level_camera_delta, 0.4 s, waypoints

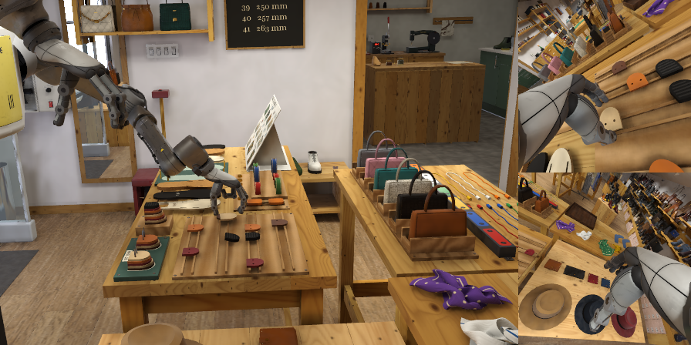R -313 183 962, 0 100 0, 98 0 -22, 104, tips 9 -10 133, 25 112 135, 7 113 135, -11 113 131. L -114 610 1599, 0 100 0, -96 0 -28, 61, tips 12 -12 134, 26 -90 135, 7 -90 135, -11 -43 71. Base. Camera 1521, -1 29 96, 100 3 0

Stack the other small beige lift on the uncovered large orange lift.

R501500500500500500500 L501508500500500500492t501495500i500505500m500505500r500500500 B500500500
